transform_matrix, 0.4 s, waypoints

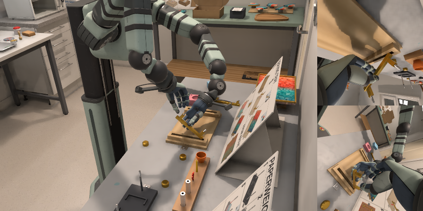R 387 -236 162, 25 -1 -97, 0 100 0, 26, tips 13 20 105, 18 58 105, 3 59 105, -10 59 102. L 408 -208 72, -12 -99 0, 57 -7 82, 5, tips 13 -27 105, 19 -45 106, 4 -44 106, -10 -42 103. Base. Camera 710 -1100 700, -37 79 -49, 92 39 -7
right matrix: -0.967 0.003 0.255 0.387 0.002 1.000 -0.005 -0.236 -0.255 -0.004 -0.967 0.162; gripper: 0.026; thumb: 0.013 0.020 0.105; index: 0.018 0.058 0.105; middle: 0.003 0.059 0.105; ring: -0.010 0.059 0.102
left matrix: 0.816 0.566 -0.119 0.408 -0.098 -0.068 -0.993 -0.208 -0.570 0.822 0.000 0.072; gripper: 0.005; thumb: 0.013 -0.027 0.105; index: 0.019 -0.045 0.106; middle: 0.004 -0.044 0.106; ring: -0.010 -0.042 0.103
base: 0.000 0.000 0.000

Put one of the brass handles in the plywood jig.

right matrix: -0.967 0.003 0.255 0.387 0.002 1.000 -0.005 -0.229 -0.255 -0.004 -0.967 0.155; thumb: 0.013 0.020 0.104; middle: 0.003 0.059 0.106
left matrix: 0.816 0.565 -0.119 0.408 -0.098 -0.068 -0.993 -0.210 -0.570 0.822 0.000 0.070; gripper: 0.000; thumb: 0.013 -0.046 0.098; index: 0.017 -0.032 0.101; middle: 0.004 -0.038 0.102; ring: -0.010 -0.040 0.102
